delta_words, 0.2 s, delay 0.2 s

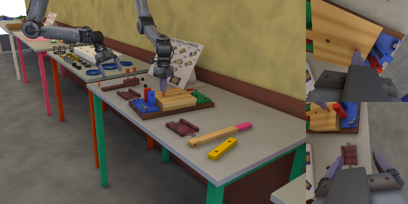R -225 429 1477, 43 86 -28, -77 19 -61, 94. L 52 485 1351, -1 100 0, -84 0 -55, 0. Base. Camera 1407, 0 38 92, 100 0 0

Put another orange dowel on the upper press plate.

R right 0 L right 1 down 11 tipaway 0 B500500500
